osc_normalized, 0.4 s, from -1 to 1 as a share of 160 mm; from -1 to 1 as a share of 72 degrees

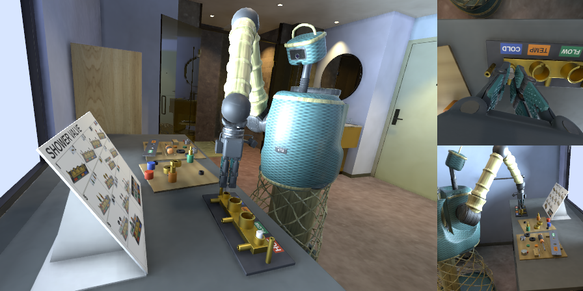R 672 38 83, -1 -1 -100, 70 71 -1, 12. Base. Camera 1194 411 364, -75 -61 -25, -65 76 9

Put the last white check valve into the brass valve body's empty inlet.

[0.003, 0.001, -0.066, 0.000, 0.000, 0.000, 1.00, 0.000, 0.000, 0.000]
